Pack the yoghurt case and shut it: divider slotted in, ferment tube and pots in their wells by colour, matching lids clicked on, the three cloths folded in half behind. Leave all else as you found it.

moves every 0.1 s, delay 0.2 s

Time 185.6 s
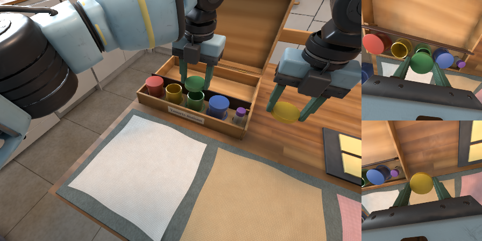C550 R559570311500600500591500458056e623532271 L513575341500600500590500456056e453530293 E500550

L500512500
L500508500
L500504500
hold
hold
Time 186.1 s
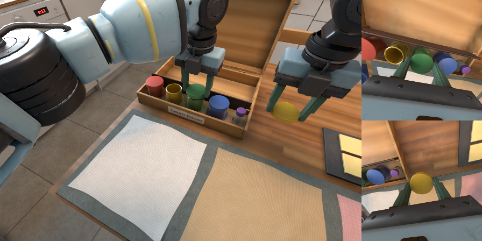C550 R559570311500600500591500458056e623532271 L514581341500600500589500455056e453533293 E500550

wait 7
L500501500
hold
L501502500
L501503500
L500503500
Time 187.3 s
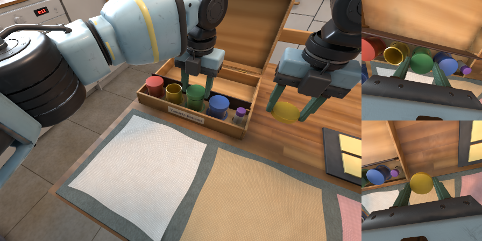C550 R559570311500600500591500458056e623532271 L514581341500600500589500455056e453533293 E500550

L500503500
L500503500
L500504500
L500505500
L500500500
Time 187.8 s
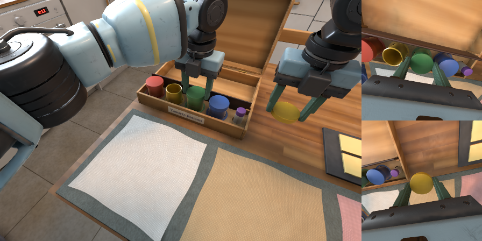C550 R559570312500600500591500458056e623532271 L514583342500600500589500455056e453534294 E500550

hold
hold
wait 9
L500501500
L500503500
L500504500
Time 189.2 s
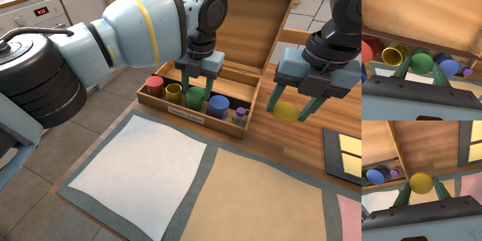C550 R559570311500600500591500458056e623532271 L514583341500600500589500455056e453534293 E500550

L500504500
L500504500
L500505500
hold
hold
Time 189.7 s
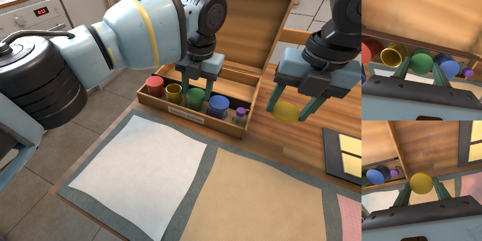C550 R559570312500600500591500458056e623532271 L514584342500600500589500455056e453535294 E500550

hold
L499504500
L500504500
L500504501
L501504501
L501504499
hold
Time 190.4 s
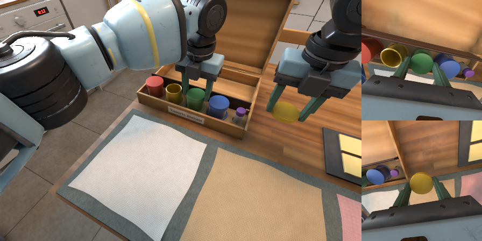C550 R559570312500600500591500458056e623532271 L514584342500600500589500455056e453535294 E500550

L499504499
L499504499
hold
L499505499
L498504500
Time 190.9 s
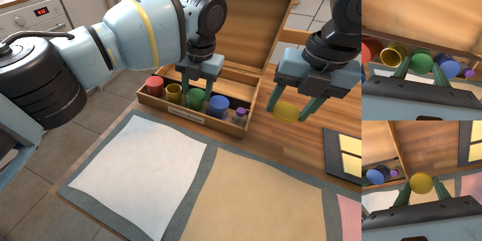C550 R559570312500600500591500458056e623532271 L514584341500600501589500455056e452535294 E500550

L499504501
hold
hold
L499505500
hold
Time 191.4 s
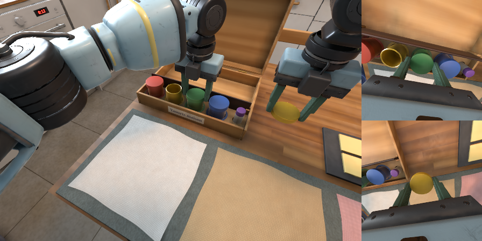C550 R559570312500600500591500458056e623532271 L514584342500600500589500455056e453535294 E500550

L499504500
L499504502
hold
L499505502
L500505502
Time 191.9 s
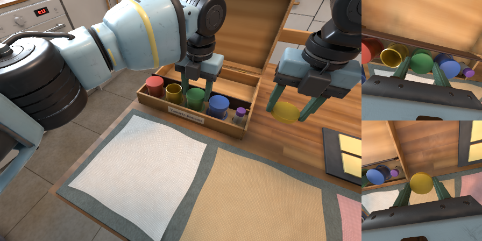C550 R559570312500600500591500458056e623532271 L514584342501600500589500455056e453536294 E500550

L501504501
hold
L502505500
L502505499
L501504498
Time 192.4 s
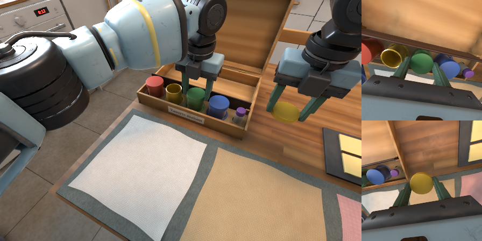C550 R559570312500600500591500458056e623532271 L514584342500600500589500455056e454535294 E500550

L501504498
hold
L501504498
L501504497
L500505497
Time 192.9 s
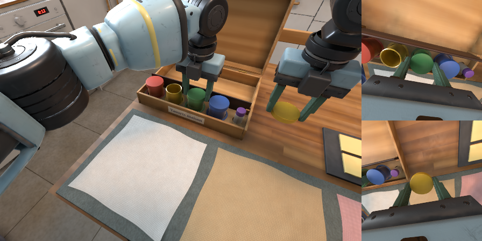C550 R559570312500600500591500458056e623532271 L514584341500600501589500455056e453535294 E500550

L500504498
hold
L500504499
L500505499
hold
L500504499
hold
L499504499
L497505500
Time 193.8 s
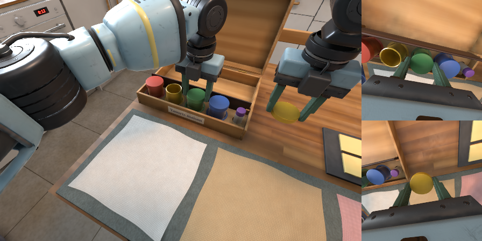C550 R559570312500600500591500458056e623532271 L514584341500600501589500455056e452536294 E500550

hold
L498504501
L497504501
L497504502
L498505503
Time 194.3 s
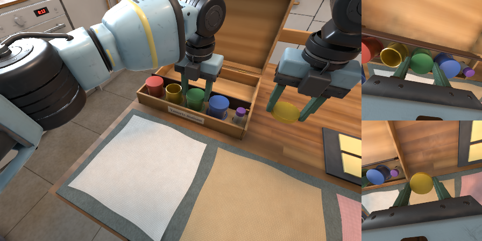C550 R559570312500600500591500458056e623532271 L514584341501600500589499455056e452536294 E500550

L499505503
hold
L500504502
hold
L501505502
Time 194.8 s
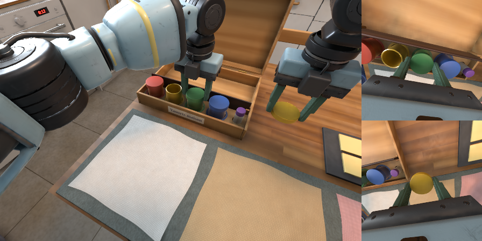C550 R559570312500600500591500458056e623532271 L514584342501600500589499455056e453536294 E500550

L502504501
L501504500
L501504499
L502504499
L502504499
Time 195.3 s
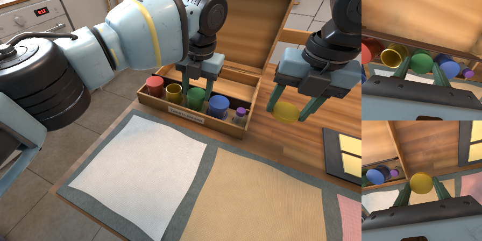C550 R559570312500600500591500458056e623532271 L514584342500600500589500455056e454536294 E500550

L501505498
L500504498
L500504499
L501504500
hold
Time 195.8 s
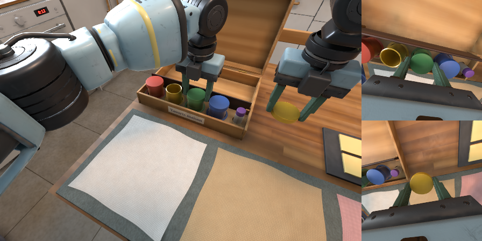C550 R559570312500600500591500458056e623532271 L514584341500600501589500455056e453536294 E500550

hold
L500505500
hold
L499504500
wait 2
L499504501
